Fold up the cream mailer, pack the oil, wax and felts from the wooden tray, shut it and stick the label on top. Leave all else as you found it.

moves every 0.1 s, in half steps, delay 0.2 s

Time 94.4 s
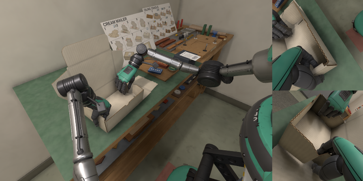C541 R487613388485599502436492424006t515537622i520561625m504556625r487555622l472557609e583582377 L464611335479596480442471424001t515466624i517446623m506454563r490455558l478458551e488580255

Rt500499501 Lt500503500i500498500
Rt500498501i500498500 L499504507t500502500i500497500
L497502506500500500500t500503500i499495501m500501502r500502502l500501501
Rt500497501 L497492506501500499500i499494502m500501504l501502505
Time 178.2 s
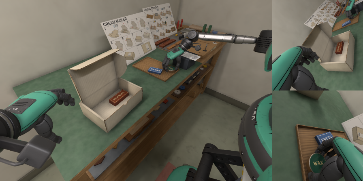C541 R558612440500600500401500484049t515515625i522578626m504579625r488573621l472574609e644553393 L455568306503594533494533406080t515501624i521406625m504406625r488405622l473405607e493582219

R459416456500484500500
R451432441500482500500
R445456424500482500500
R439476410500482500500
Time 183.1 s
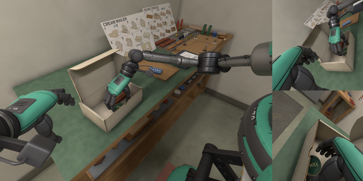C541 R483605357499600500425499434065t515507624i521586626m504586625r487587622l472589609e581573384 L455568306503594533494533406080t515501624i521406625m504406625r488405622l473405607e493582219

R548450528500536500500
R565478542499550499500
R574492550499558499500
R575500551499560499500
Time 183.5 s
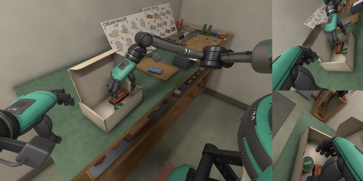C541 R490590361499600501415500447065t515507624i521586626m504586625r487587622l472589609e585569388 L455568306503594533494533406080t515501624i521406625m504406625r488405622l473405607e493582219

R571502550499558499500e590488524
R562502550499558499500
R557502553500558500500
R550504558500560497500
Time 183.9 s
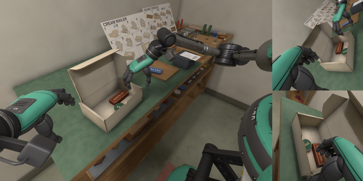C541 R505589371499600500401499487065t515507624i521586626m504586625r487587622l472589609e605569394 L455568306503594533494533406080t515501624i521406625m504406625r488405622l473405607e493582219

R543504562500562497500
R535506568499564499500
R529506571500564500500t500501500l500501500
R525506573501564499500
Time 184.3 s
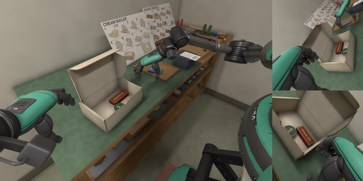C541 R515589383500600500404500530065t515507624i521586626m504586625r487587622l472589609e617566396 L455567306503594533494533406080t515501624i521406625m504406625r488405622l473405607e493582219

R521506571501564499500
R519506570500562500500l500499500
R519508570499560499500
R521508571500562497500
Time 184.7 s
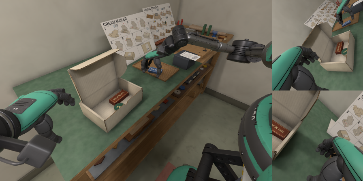C541 R520590398499600500427499569064t515507624i521586626m504586625r487587622l472590609e620565396 L455568306503594533494533406080t515501624i521406625m504406625r488405622l473405607e493582219

R519506570501562499500
R519506570501562499500e476498502
R519506570501560499500
R521506571501560499500
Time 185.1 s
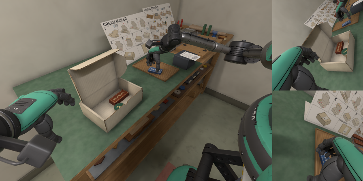C541 R525591412499600500463500593064t515507624i521586626m504586625r487587622l472589609e617566395 L455568306503594533494533406080t515501624i521406625m504406625r488405622l473405607e493582219

R521508569500562500500r500499500
R522508573500564500500i500499500m500499500
R521512571500564500500
R519520562501554499500
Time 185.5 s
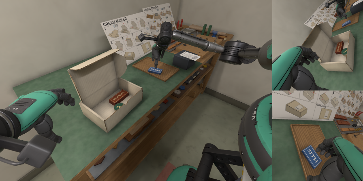C541 R529592427499600500506500600064t515507624i521586626m504586625r487586622l472589609e612567395 L455568306503594533494533406080t515501624i521406625m504406625r488405622l473405607e493582219

R514532546501540499500
R508548527501524499500
R503558511
R501544501500502500500
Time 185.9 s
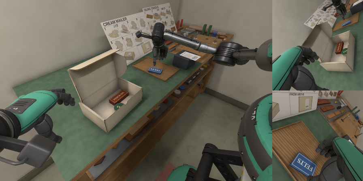C541 R533596438500600500540500592063t515507624i521586626m504586625r487586622l472589609e604568394 L455568306503594533494533406080t515501624i521406625m504406625r488405622l473405607e493582219

hold
R500502500
hold
R500506500r500501500
R497528503500502500500e497500500
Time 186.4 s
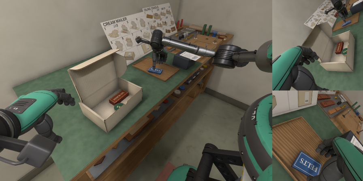C541 R533603439500600500542500591063t515507624i521586626m504586625r487586622l472589609e604570393 L455567306503594533494533406080t515501624i521406625m504406625r488405622l473405607e493582219

R493552504500504500500
R494552503
R497540500
R500520500
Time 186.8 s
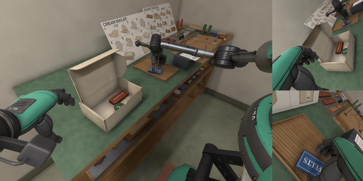C541 R532610440500600500544500590063t515507624i521586626m504586625r487587622l472589609e603571393 L455568306503594533494533406080t515501624i521406625m504406625r488405622l473405607e493582219

Rm500501500
R500508500i500501500
Rt500503500i500498500m500497500r500497500l500497500
Rt500505500i500495500m500495500r500495500l500495500
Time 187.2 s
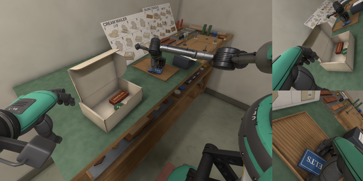C541 R532612440500600501544499590063t515508624i521586625m504586625r487587622l472588609e603572392 L455567306503594533494533406080t515501624i521406625m504406625r488405622l473405607e493582219

Rt500505500r500495500l500495500
Rt500505500i500495500m500495500r500495500l500495500
Rt500505500i500495500m500495500r500495500l500495500
Rr500495500l500495500
Rt500504500i500495500m500496500r500495500l500495500
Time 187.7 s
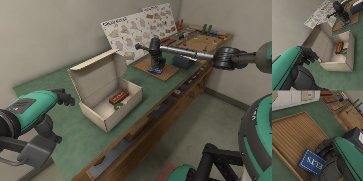C541 R532612440500600501544499590055t515512624i521583625m504580625r487580622l473581609e603572392 L455567306503594533494533406080t515501624i521406625m504406625r488405622l473405607e493582219

Rt500504500m500496500r500495500l500495500
Rt500499500i500495500m500496500r500495500l500495500
Ri500495500m500501500r500501500l500495500
Ri500495500m500501500l500495500
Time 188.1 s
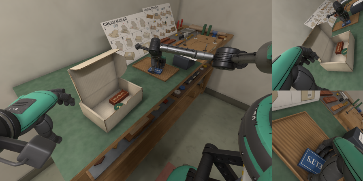C541 R532612440500600501544499590051t515513625i521582626m504576625r487575622l473575609e603572392 L455567306503594533494533406080t515501624i521406625m504406625r488405622l473405607e493582219

Rt500501500l500495500
R500508497i500495500l500495500
Rl500495500
Ri500495500l500495500
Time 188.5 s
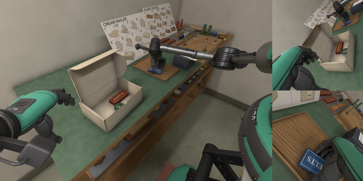C541 R532612440500600501544499590051t515512624i521580626m504576625r487576622l473568609e603572392 L455567306503594533494533406080t515501624i521406625m504406625r488405622l473405607e493582219

Ri500495500l500495500
Rl500495500
Ri500495500l500495500
Rl500495500
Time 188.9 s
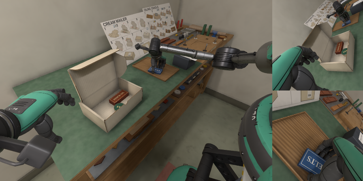C541 R532612440500600501544499590051t515512624i521580626m504576625r487576622l473562609e603572392 L455567306503594533494533406080t515501624i521406625m504406625r488405622l473405607e493582219

Ri500494500l500495500
Rt500505500i500498500r500499500l499511501
Rt500510499i499496499m500498500l500518500
Rt500514499i499493499m500496500r500498500
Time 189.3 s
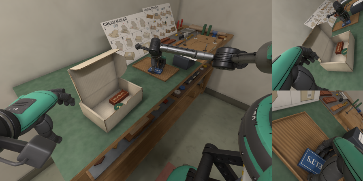C541 R532612440500600501544499590050t515513624i521579626m504576625r487576622l473556609e603572392 L455567306503594533494533406080t515501624i521406625m504406625r488405622l473405607e493582219

Rm500495499
Rt500512498i500493499m500493499r500497499l500501500
Rl500499500
hold
hold
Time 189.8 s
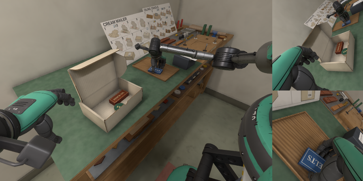C541 R532612440500600501544500590045t516516624i521577625m504576625r487575621l473573609e603572392 L455567306503594533494533406080t515501624i521406625m504406625r488405622l473405607e493582219

R498482496
R496456493500494500500
R485422481501480501500
R476410461501466501500
R470414442504456501500
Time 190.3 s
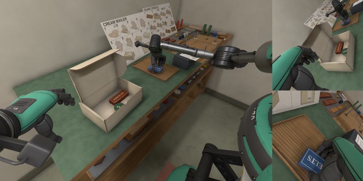C541 R531607439500600501541499591045t516516624i521576625m504575625r487575621l473573609e603571392 L455568306503594533494533406080t515501624i521406625m504406625r488405622l473405607e493582219

R469432425504452501500e512480511
R470460403503450500500e513490507
R471480388503448500500
R473496376503446500500
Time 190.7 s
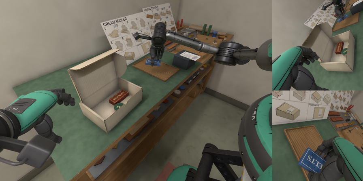C541 R525590426498600503512497599045t516516624i521576625m504575625r487575621l473573609e605567395 L455567306503594533494533406080t515501624i521406625m504406625r488405622l473405607e493582219

R473500374504448501500
R473502374503448503500t499513499
R470502376501448501500e484510493
R465502382501450501500e471508492
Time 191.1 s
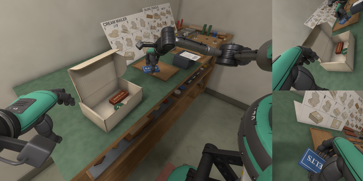C541 R519589402497600506475493597045t516516624i521576625m504575625r487575621l473573609e607569394 L455567306503594533494533406080t515501624i521406625m504406625r488405622l473405607e493582219

R453502390501456501500e454508487
R435504403501462501500
R417504416501470501500
R403506428501476501500
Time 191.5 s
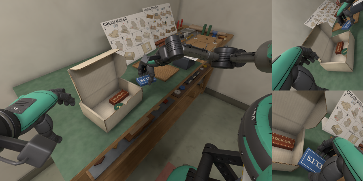C541 R510589378494600506444491583045t515516625i521576625m504575625r487575621l473573609e601571392 L455567306503594533494533406080t515501624i521406625m504406625r488405622l473405607e492582219

R395506434501480501500
R389508437501480501500e407488456
R388508439501480501500e411482452
R389506440501482501500e415478448
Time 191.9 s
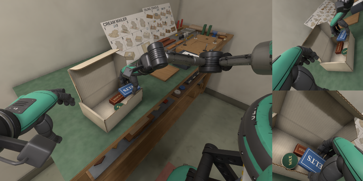C541 R490589364493600507431490572045t515516625i521576625m504575625r487575621l473573609e583573385 L455568306503594533494533406080t515501624i521406625m504406625r488405622l473405607e493582219

R396504444500484503500
R434504463500490503500
R474504487500496503500
Rt498513498r500499500
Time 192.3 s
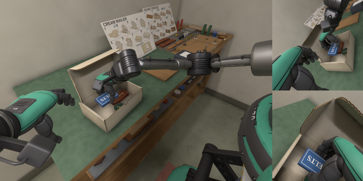C541 R468590352493600507422490562045t515516625i521576625m504575625r487575621l473573609e565569375 L455568306503594533494533406080t515501624i521406625m504406625r488405622l473405607e493582219

hold
hold
hold
R492532506
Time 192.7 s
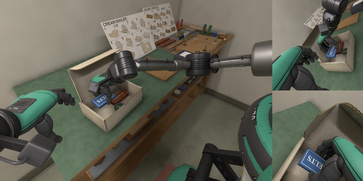C541 R467591351491599507422489562045t514516625i521576625m503576625r487575621l473573609e563568373 L455567306503594533494533406080t515501624i521406625m504406625r488405622l473405607e493582219

R483562512
R479580516
R481574515
R485560510
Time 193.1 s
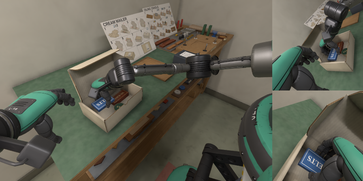C541 R465598353492599507422489562045t514516625i521576625m503576625r487575621l473573609e564570372 L455568306503594533494533406080t515501624i521406625m504406625r488405622l473405607e493582219

R492546506
R497532503e501502499
R500526500t500510499i500496500m500496499
R500516500t500503500i500499500m500498500r500499500
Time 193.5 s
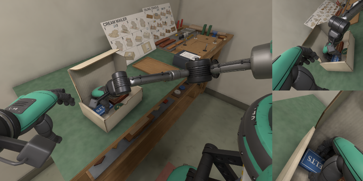C541 R462610355492599507422489562045t514516625i521576625m503576625r487575621l473573609e565574369 L455568306503594533494533406080t515501624i521406625m504406625r488405622l473405607e493582219

Rt500499500i500501500m500501500r500501500l500501500
Rt500499500i500501500m500501500r500502500l500502500
Rt500498500i500502500m500502500r500502500l500503500
Rt500497500i500502500m500503500r500503500l500503500
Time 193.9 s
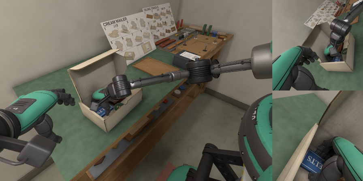C541 R462612355491599507422489562047t514515625i521578625m503576626r487576622l473573609e565574369 L455568306503594533494533406080t515501624i521406625m504406625r488405622l473405607e493582219

Rt500494500i500505500m500507500r500506500l500507500
Rt500493500i500505500m501508500r500506500l500510500
Rt500493499i500503500m501507499
Rm501505499
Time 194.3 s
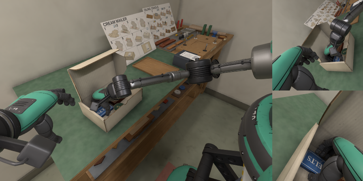C541 R462612355491599507422489562054t515513625i521582625m503581626r487581622l473580610e565574369 L455568306503594533494533406080t515501624i521406625m504406625r488405622l473405607e493582219

hold
R500502500t501498500
Rt501499500m500501500
Rt501500500m500499500
Rt500505500i500498500
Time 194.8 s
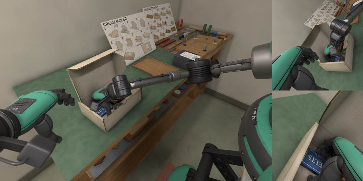C541 R462612355492599507422489562063t515507624i521583625m505587625r487584621l473586609e565574369 L455568306503594533494533406080t515501624i521406625m504406625r488405622l473405607e493582219

R500498500t500510500i500496500m500498500
R501474499t500513500i500495500m500497500
R504448498t500498500i500502500m499498500
R504456496
hold
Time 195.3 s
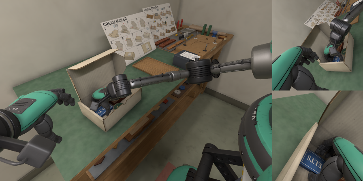C541 R462610355492599507422489562051t515516624i521580625m505584625r487584621l473586609e565574370 L455568306503594533494533406080t515501624i521406625m504406625r488405622l473405607e493582219

hold
hold
R511462491
R525426485500498500500
